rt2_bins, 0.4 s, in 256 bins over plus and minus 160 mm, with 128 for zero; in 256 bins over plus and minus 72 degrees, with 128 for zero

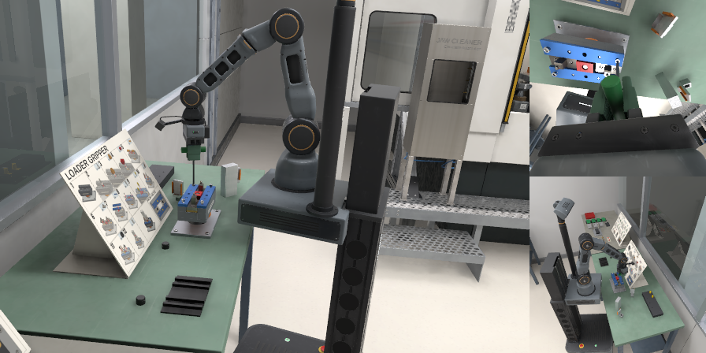R 374 94 1061, -1 0 -100, 58 -82 0, 17. Base. Camera -263 1348 1516, 28 -89 -34, -94 -32 6

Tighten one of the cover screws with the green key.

0 127 127 128 128 128 43 255 128 128 128
